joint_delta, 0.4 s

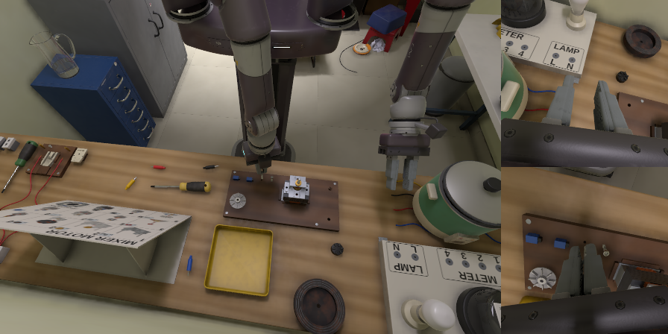R joints -37 54 28 85 -1 13 16, 368 45 81, 0 0 -100, -37 93 0, 8. L joints 44 13 86 72 136 44 8, 427 392 176, 78 7 -63, 9 -100 0, 29. Torso joints 858. Base. Camera 738 89 738, -49 -10 -87, -14 99 -4

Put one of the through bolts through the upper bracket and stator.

R486482447461510611160492 B500500500
